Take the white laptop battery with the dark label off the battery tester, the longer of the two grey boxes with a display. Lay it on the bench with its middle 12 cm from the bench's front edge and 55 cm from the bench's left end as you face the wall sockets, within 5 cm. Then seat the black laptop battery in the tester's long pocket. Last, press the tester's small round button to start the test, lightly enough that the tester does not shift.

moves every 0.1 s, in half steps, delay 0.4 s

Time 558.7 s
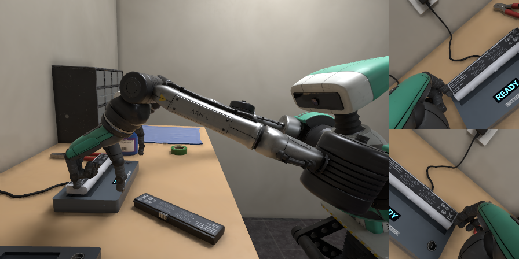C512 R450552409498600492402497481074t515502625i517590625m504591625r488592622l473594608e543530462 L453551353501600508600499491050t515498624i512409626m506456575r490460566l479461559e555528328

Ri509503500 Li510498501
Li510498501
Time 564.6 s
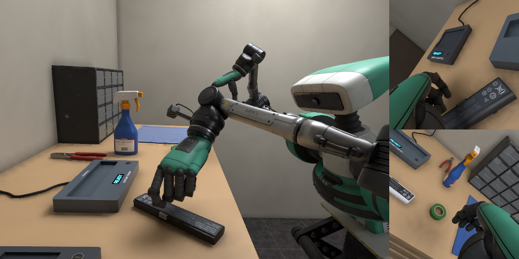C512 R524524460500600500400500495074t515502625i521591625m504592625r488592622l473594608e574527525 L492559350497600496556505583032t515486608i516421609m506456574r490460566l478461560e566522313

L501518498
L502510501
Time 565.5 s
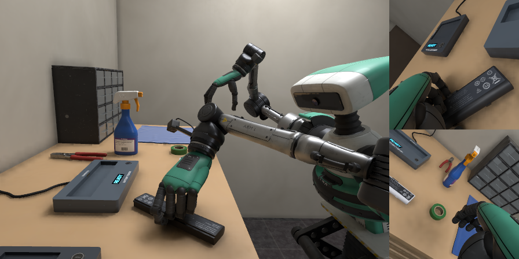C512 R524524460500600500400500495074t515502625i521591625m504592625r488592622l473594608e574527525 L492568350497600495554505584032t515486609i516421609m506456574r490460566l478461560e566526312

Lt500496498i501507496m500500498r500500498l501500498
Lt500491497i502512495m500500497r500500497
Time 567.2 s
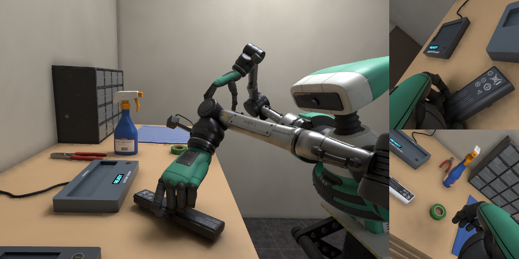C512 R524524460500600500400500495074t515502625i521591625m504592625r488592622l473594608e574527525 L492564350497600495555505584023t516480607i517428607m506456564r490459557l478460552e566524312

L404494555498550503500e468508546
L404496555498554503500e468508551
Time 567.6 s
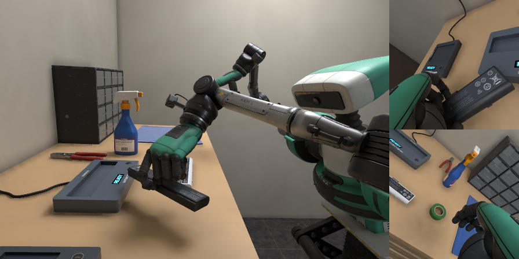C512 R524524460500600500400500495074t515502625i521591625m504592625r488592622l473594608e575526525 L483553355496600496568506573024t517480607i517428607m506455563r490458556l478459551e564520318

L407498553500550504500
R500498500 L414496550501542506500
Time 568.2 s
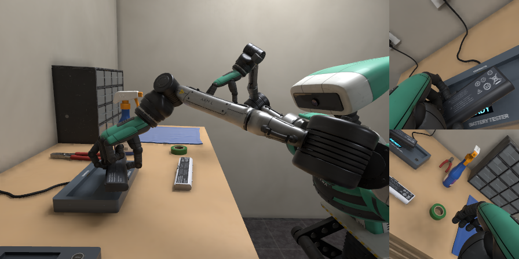C512 R524524460500600500400500495074t515502625i521591625m504592625r488592622l473594608e574527525 L454552371493600497596508527024t517480607i517428607m506455563r490457556l478458551e553524336

L490518505
hold
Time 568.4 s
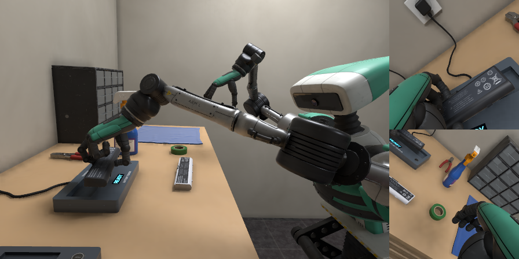C512 R524524460500600500400500495074t515502625i521591625m504592625r488592622l473594608e574527524 L446552376491600498599509515024t517480607i517428607m506455563r490457556l478458551e550527345

hold
hold
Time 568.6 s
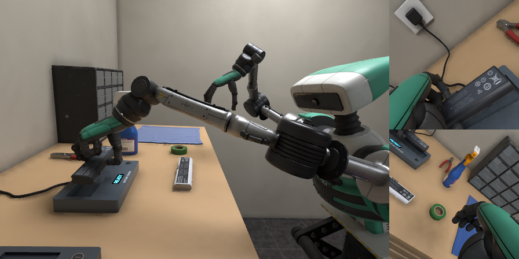C512 R524524460500600500400500495074t515502625i521591625m504592625r488592622l473594608e574527524 L442554378491600499599509508024t517480607i517428607m506455563r490457556l478458551e549529354

hold
L503504499499502497500
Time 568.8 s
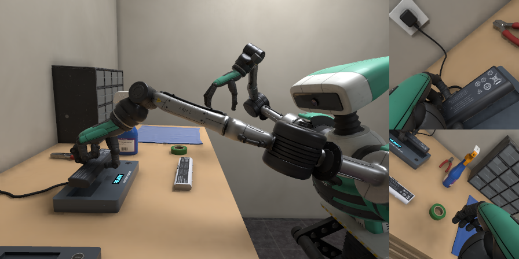C512 R524524460500600500400500495074t515502625i521591625m504592625r488592622l473594608e574527524 L440556379490599499599510506024t517480607i517428607m506455563r490457556l478458551e548530355

L503512499499504494500
L502516501
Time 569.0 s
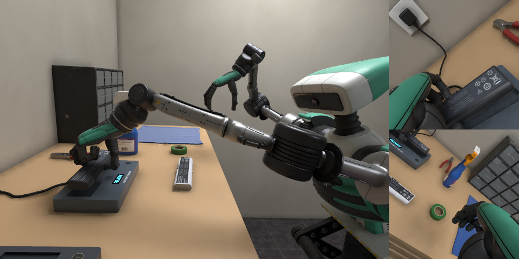C512 R524524460500600500400500495074t515502625i521591625m504592625r488592622l473594608e574527524 L440556379489599499599511506024t517480607i517428607m506455563r490457556l478458551e548530355

L501512503
L502510501
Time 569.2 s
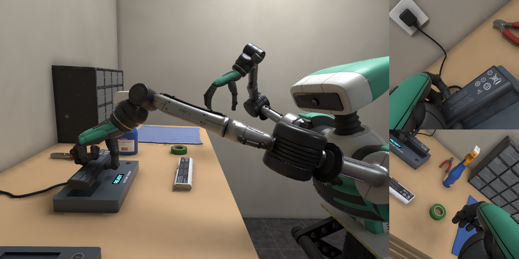C512 R524524460500600500400500495074t515502625i521591625m504592625r488592622l473594608e574527524 L440556379489599499599511506024t517480607i517428607m506455563r490457556l478458551e548530355

L503508499
hold
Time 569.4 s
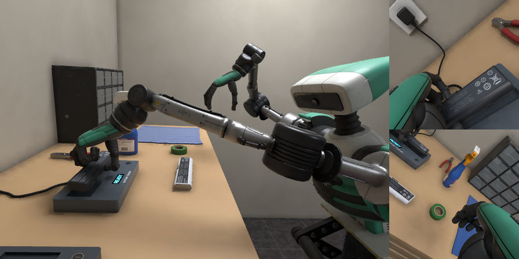C512 R524524460500600500400500495074t515502625i521591625m504592625r488592622l473594608e574527524 L440557379490600499599510505024t517480607i517428607m506455563r490457556l478458551e548531356

hold
hold
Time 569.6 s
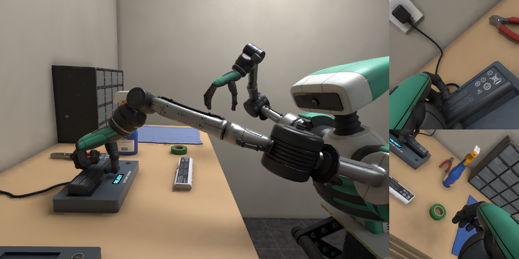C512 R524524460500600500400500495074t515502625i521591625m504592625r488592622l473594608e574527524 L440559379492600499600509504024t517480607i517428607m506455563r490457556l478458551e548532356

L502498501
L503500499t500491497i502509498
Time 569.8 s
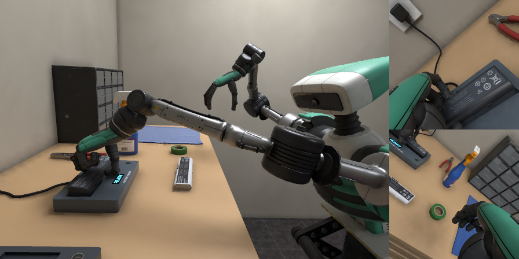C512 R524524460500600500400500495074t515502625i521591625m504592625r488592622l473594608e574527524 L440561379491600499600509504024t517480607i517428607m506455563r490457556l478458551e548532355

Lt500497499i501503499
L503500499t500501500i500500499
Lt500502500i499499499
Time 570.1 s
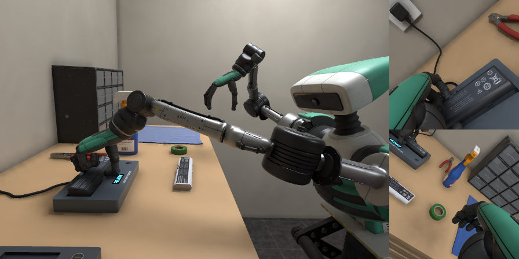C512 R524524460500600500400500495074t515502625i521591625m504592625r488592622l473594608e574527524 L440561379492600499600509504024t517480607i517428607m506455563r490457556l478458551e548532354

Lt499503500
hold
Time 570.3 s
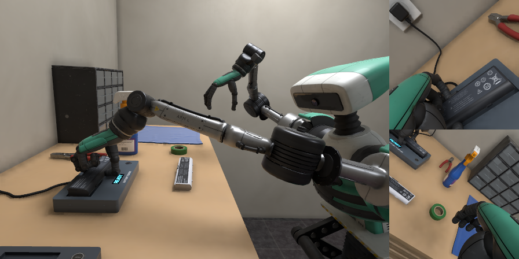C512 R524524460500600500400500495074t515502625i521591625m504592625r488592622l473594608e574527524 L440561379491600499600509504023t517480607i517427608m506455563r490457556l478458551e548532354

Li500499500
L493498500501500503500t501502500
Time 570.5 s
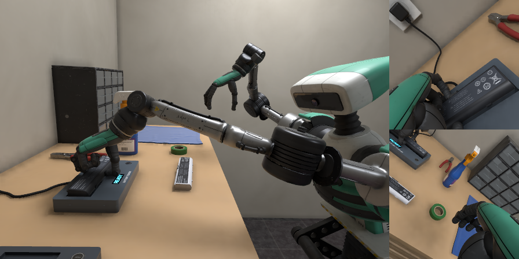C512 R524524460500600500400500495074t515502625i521591625m504592625r488592622l473594608e574527524 L441561379492600499600508504024t517480606i517426608m506455563r490457556l478458551e548532354

L488496500501500506500t501502501
L488496500500500507500
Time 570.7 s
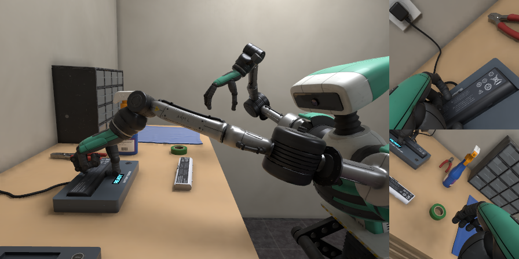C512 R524524460500600500400500495074t515502625i521591625m504592625r488592622l473594608e574527525 L441561379492600499600508504025t516481606i516426607m506455563r490457556l478458551e548532354

hold
L496498500
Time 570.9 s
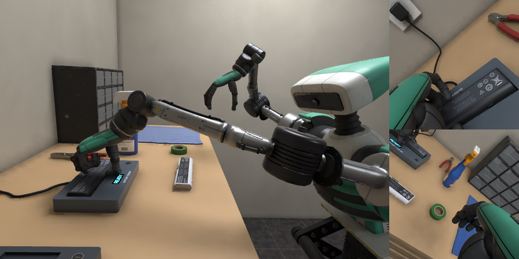C512 R524524460500600500400500495074t515502625i521591625m504592625r488592622l473594608e574527524 L441561379492600499600508504026t516482606i516426607m506455563r490457556l478458551e548532354

Lt500499500
hold
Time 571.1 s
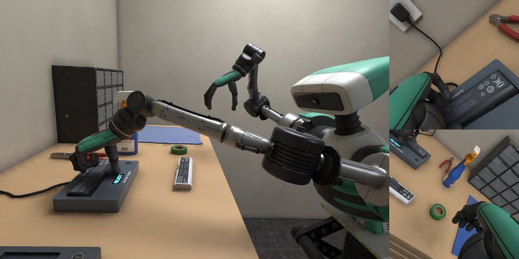C512 R524524460500600500400500495074t515502625i521591625m504592625r488592622l473594608e574527524 L440561379490600499599510504028t516483607i516425607m506455563r490457556l478458551e548533355

L500500500
Lt499498499
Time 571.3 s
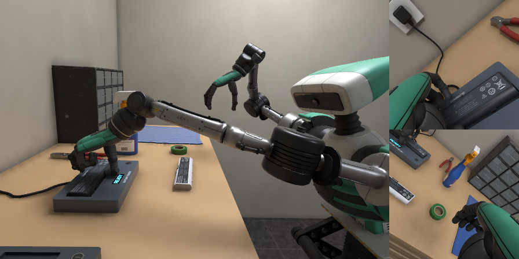C512 R524524460500600500400500495074t515502625i521591625m504592625r488592622l473594608e574527524 L439560379488599499599512504029t517484607i516425607m506455563r490457556l478458551e548533355

hold
L503492499t497506506i499493507m500501504r500502504l501502503
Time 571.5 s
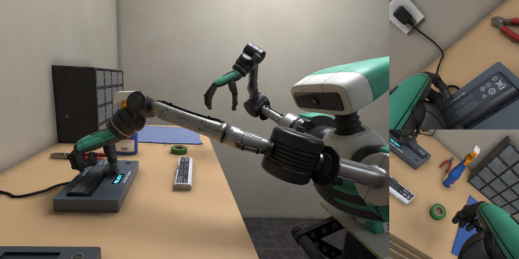C512 R524524460500600500400500495074t515502625i521591625m504592625r488592622l473594608e574527524 L439560379488599499599512504029t517484607i516425607m506455563r490457556l478458551e548533356

L507480500t497513514i499487516m500502507l500501503
L518462505499500497500t498515516i499486517m500502508r500502507l501502506
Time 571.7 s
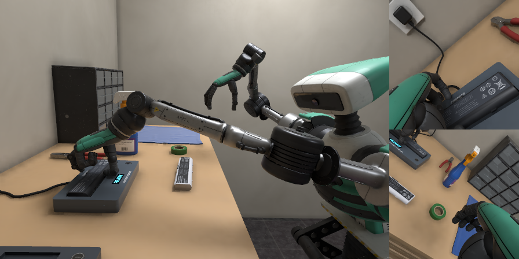C512 R524524460500600500400500495074t515502625i521591625m504592625r488592622l473594608e574527524 L439560379488599499599512504029t517484608i516425607m506455563r490457556l478458551e548533355

L532452513501500491500i500492510m500500506r500500504l500500504
L547454534502500485500t500506504i500497503m500499504r500500504l500501502
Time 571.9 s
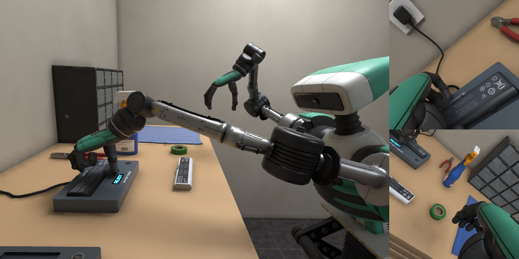C512 R524524460500600500400500495074t515502625i521591625m504592625r488592622l473594608e574527524 L439560379488599499599512504029t517484607i516425607m506455563r490457556l478458551e548533355

L562468559502498478500t502500501m500499503r500500502l500500502e510468521
L570486573502498475500r500500502
